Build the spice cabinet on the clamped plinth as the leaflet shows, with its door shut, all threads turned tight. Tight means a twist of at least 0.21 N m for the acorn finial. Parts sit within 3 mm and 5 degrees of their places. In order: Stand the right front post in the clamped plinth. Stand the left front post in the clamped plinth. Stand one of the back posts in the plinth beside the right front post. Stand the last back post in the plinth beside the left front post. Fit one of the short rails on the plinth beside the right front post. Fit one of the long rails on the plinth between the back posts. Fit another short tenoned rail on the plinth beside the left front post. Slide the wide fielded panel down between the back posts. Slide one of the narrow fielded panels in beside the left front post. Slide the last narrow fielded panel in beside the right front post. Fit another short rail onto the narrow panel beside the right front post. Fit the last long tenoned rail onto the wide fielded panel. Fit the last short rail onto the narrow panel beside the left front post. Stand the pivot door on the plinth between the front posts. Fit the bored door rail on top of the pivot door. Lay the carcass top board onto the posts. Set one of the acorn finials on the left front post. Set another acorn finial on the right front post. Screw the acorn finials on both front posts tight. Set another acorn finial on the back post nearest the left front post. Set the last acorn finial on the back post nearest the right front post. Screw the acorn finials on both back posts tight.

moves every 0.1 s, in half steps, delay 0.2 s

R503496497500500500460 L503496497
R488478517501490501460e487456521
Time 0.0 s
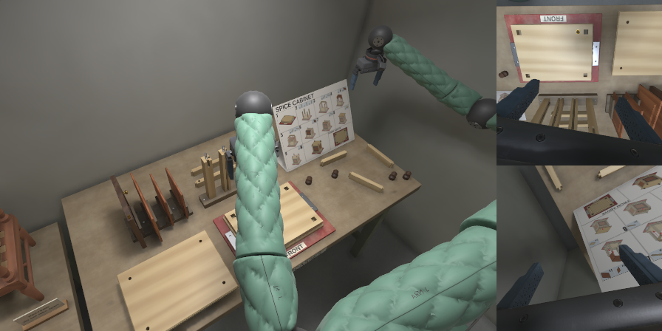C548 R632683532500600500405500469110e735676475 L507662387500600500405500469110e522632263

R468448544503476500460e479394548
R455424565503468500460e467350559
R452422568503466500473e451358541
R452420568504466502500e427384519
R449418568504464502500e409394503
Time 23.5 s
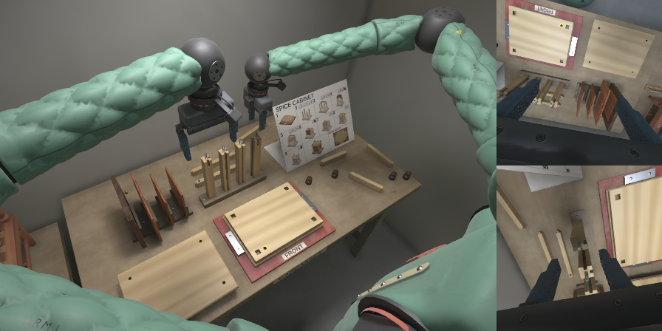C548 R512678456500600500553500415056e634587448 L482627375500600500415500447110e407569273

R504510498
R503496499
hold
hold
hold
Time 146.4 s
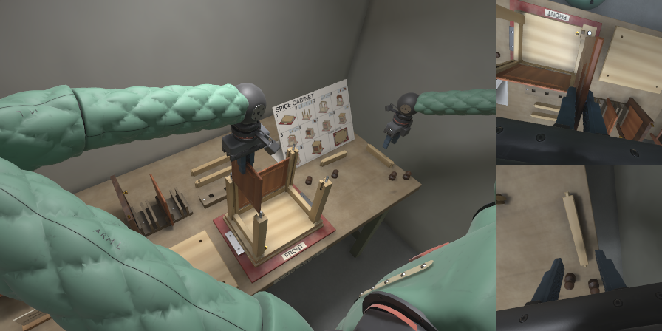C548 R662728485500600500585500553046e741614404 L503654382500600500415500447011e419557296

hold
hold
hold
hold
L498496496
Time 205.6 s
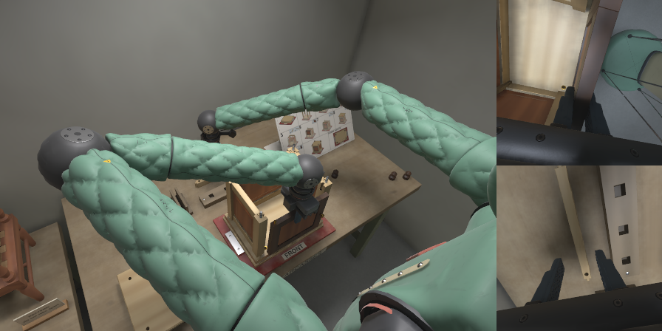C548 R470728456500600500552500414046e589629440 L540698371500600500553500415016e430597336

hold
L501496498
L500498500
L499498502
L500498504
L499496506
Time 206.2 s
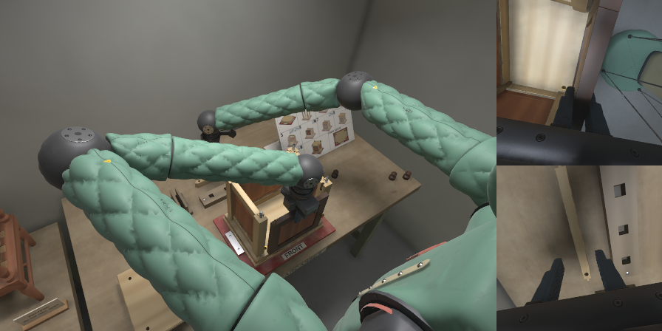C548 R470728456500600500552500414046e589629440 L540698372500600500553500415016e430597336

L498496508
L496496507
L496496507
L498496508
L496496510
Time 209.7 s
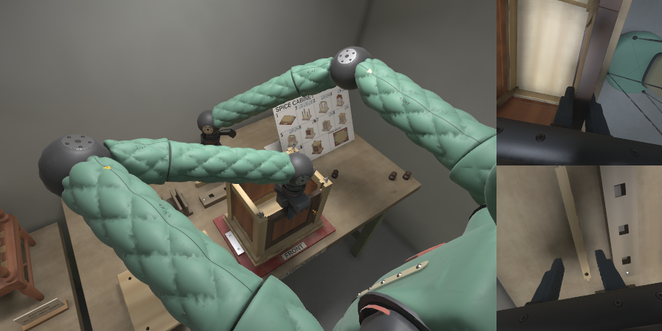C548 R470728456500600500552500414046e579609437 L536703378500600500553500415016e429601335

hold
R503532499 L503498499500500500524
R503570499e472572485 L503490499
R504588498e469582481 L503454499
R500576500e480588483 L503412499500500500530
R503560499 L499388497500494500500
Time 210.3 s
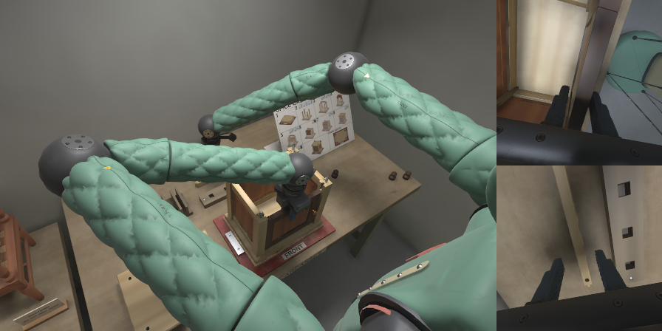C548 R470735455500600500552500414046e578614437 L536702378500600500553500415040e429600335

R504542498500500500460 L493386496500484500500
R503518499502500501460 L466404493499472502500e473450445
R504506498502500501460 L437432492499464502500e459466425
R501498498500500500464 L410462489500462500500e447490406
R501496498 L394486489500462500500e443508399
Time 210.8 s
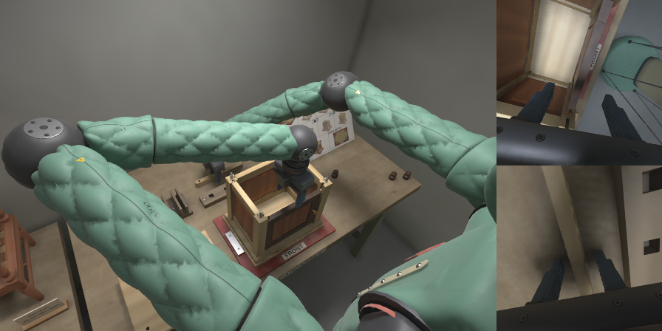C548 R470750456500600500552500414036e576626435 L533677378500600500562500422070e425584326

L388498487500462500500e446516396
L391500489500464500500e457518403
R503496499 L393502491499464502500e460520405
L394504489499464502500e465524408
L392514488499462502500e471526414
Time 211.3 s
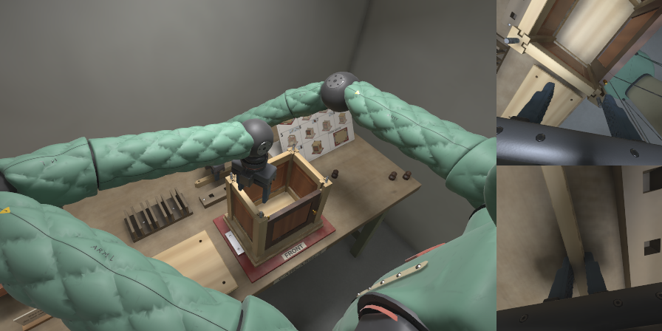C548 R470750456500600500552500414017e576626435 L502673375501600500587500451070e409584293

L394524489499460502500e476530424
L398536491500460500500e481532432
L402544491502460501500
L408556490501460503500
L412564490499462502500
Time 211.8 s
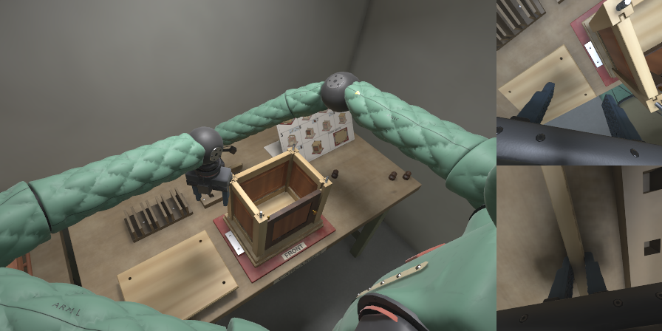C548 R470750456500600500552500414017e576626435 L473680372501600500599499485070e403591271

L418572492499462502500e493540477
L427574493502464501500e494536480
L427580493502464501500e496540488
L430580492500464500500e498542496
L430584492499462502500e497542501
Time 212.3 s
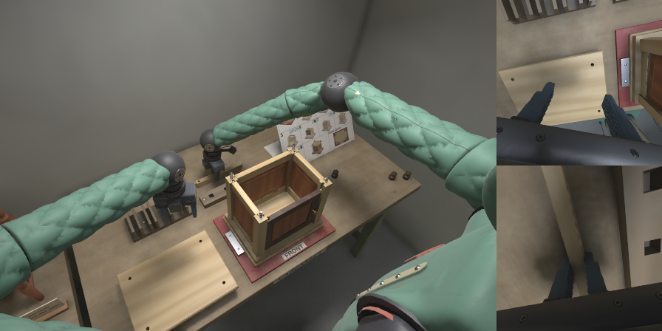C548 R470750456500600500552500414017e576626435 L452697370500600500598500517070e401599262

L433580494501464503500e499542506
L440584494502470501500e498540511
L455580493502476501500e499538516
L474546496502486501500
L494516499
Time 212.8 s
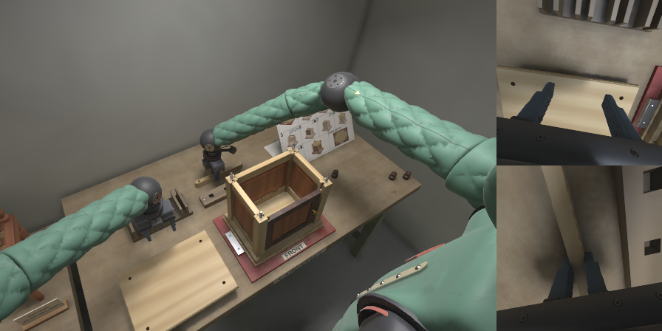C548 R470750456500600500552500414017e576626435 L433720368501600500588500548070e400609259

hold
hold
hold
hold
L501496498
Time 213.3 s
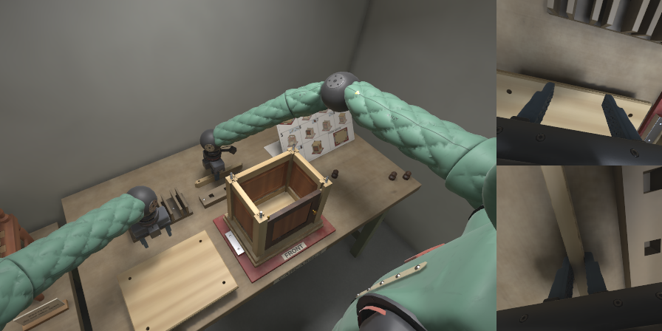C548 R470750456500600500552500414017e576626435 L430727368500600500585500553070e400611259

hold
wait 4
L504496500
R503494499
hold
hold
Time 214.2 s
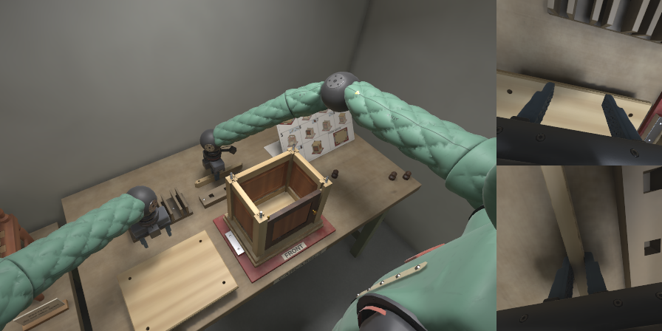C548 R470750456500600500552500414017e576626435 L430726368500600500585500553070e400611259

hold
R509452494
R516406486e512446512
R525386475e521426515
R532392463e527432514 Le501506514
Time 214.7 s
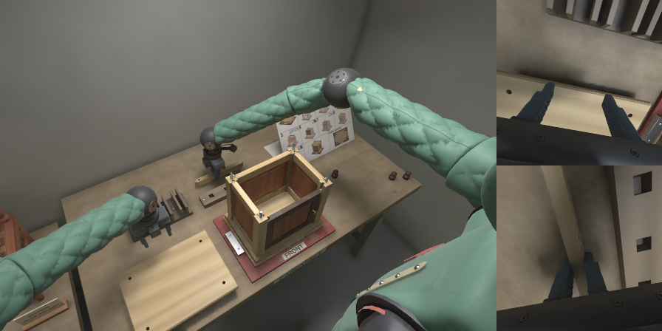C548 R470744455500600500552500414017e578624436 L430727368500600500585500553070e400611259

R536394461501500498500e530434512
R537394459e531438510
R537396459e529438506
R536394461e528436503
R537394459e528438501
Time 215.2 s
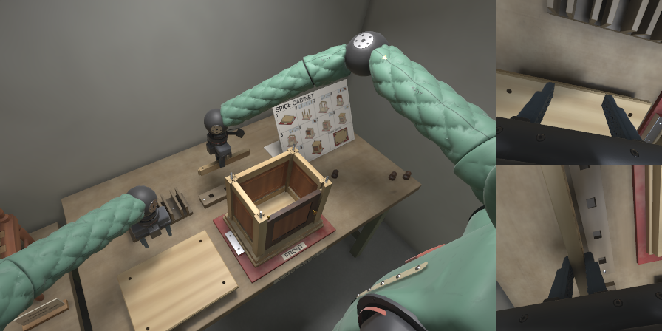C548 R479713444500600501552501414017e591595441 L430726368500600500585500553070e400612259

R537394459499498497500e529442499
R537394459e530444497
R538396458e531446496
R543400454e535444493
R547408447e533448492
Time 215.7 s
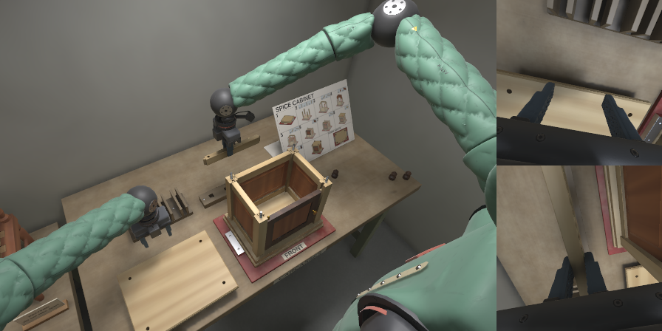C548 R489686434501600501552500415017e603575441 L430726368500600500585500553070e400611259

R555416438501500498500
R559428431
R565442425e536462492
R571454419e534464490
R576468415499500497500e530472493
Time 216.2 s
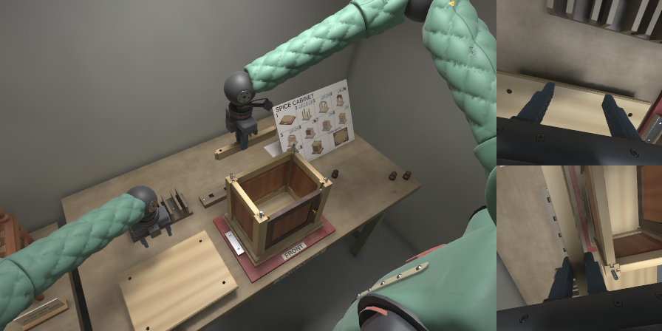C548 R503666417502600502552501415017e616559438 L430726368500600500585500553070e400612259

R576482415e525480494
R574492414e519486495
R575496412e518486494
R575498412501498498500e512488496
R576502415e508490495
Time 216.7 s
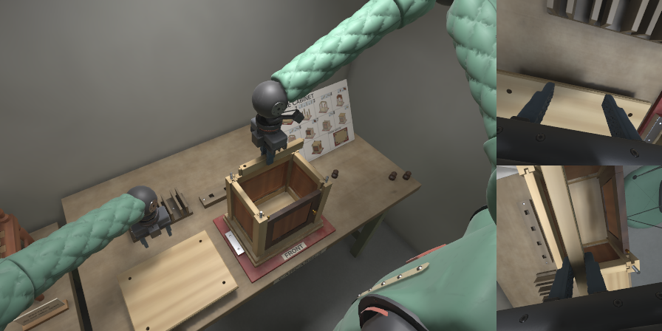C548 R520662396503600502552501415017e624551436 L430726368500600500585500553070e400612259

R566526428e493504500
R549554443e473524509
R528576470e459544517
R511580490e456548518
R503550499e471538513
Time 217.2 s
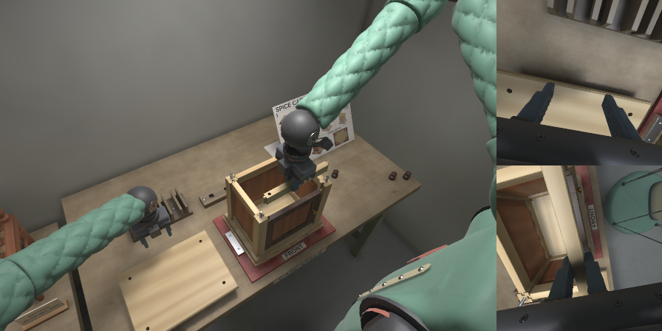C548 R536670378503600503553501415017e625549435 L430726368500600501585500553070e400612260

R503514499500500500500e487518506
hold
hold
hold
hold
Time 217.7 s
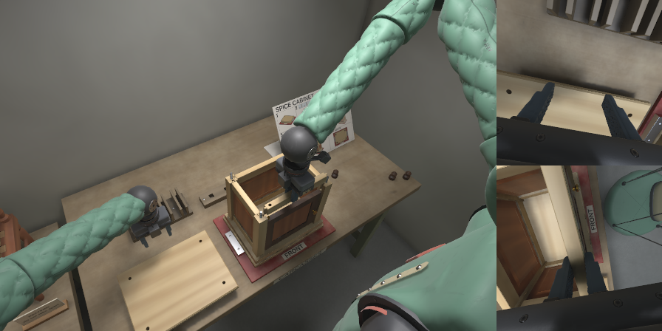C548 R536679378504600503553500415017e620554437 L430726368500600500585500553070e400612259

hold
hold
hold
R504500498
hold
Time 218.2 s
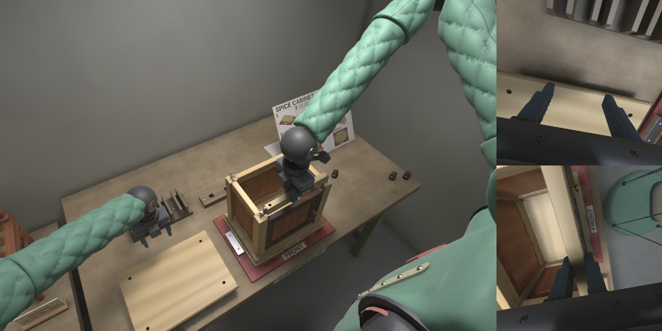C548 R536679378504600503553500415017e620555437 L430726368500600500585500553070e400612260

hold
hold
R503500499
R504504498
R504506498
R503508499
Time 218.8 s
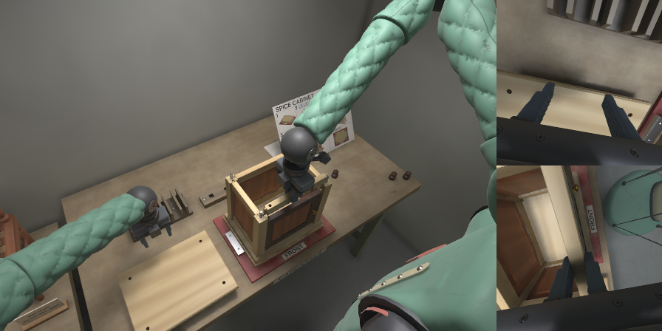C548 R536680378504600503553500415017e620555437 L430726368500600500585500553070e400612260

R501506498
R499504497
R499502497
R502502497499500502500
R504504498498500503500
